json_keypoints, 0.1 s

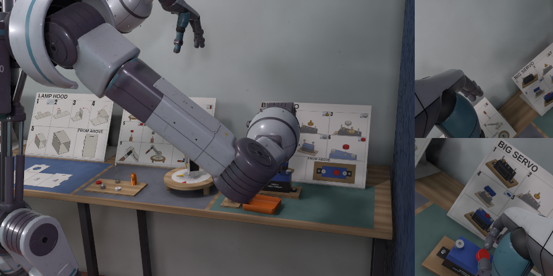R 683 -412 93, -1 1 -100, 97 22 -1, 7, tips 24 38 133, 27 77 135, 9 54 79. L 636 -94 513, 0 0 -100, -100 0 0, 119, tips 21 14 152, 30 -130 154, 6 -130 154. Base. Camera -727 -1016 704, 80 51 -31, 52 -85 -5
{"right": {"points": [684.1, -412.6, 213.0, 669.8, -414.8, 93.1, 696.3, -408.7, 92.9], "thumb": [24.5, 37.9, 133.3], "index": [27.0, 76.9, 135.1], "middle": [8.6, 54.1, 79.4]}, "left": {"points": [636.0, -94.4, 632.9, 566.4, -94.2, 512.9, 705.4, -94.4, 512.8], "thumb": [21.4, 13.5, 151.9], "index": [29.9, -129.6, 153.6], "middle": [5.8, -130.2, 154.5]}, "base": [0.0, 0.0, 0.000]}

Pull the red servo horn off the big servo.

{"right": {"points": [684.5, -413.0, 216.9, 673.6, -414.3, 97.0, 693.1, -409.9, 96.8], "thumb": [25.3, 49.8, 128.1], "index": [28.7, 66.7, 130.1], "middle": [8.6, 56.0, 78.9]}, "left": {"points": [636.4, -94.6, 632.9, 566.9, -94.4, 513.0, 705.9, -94.5, 512.8]}, "base": [0.0, -0.1, 0.000]}
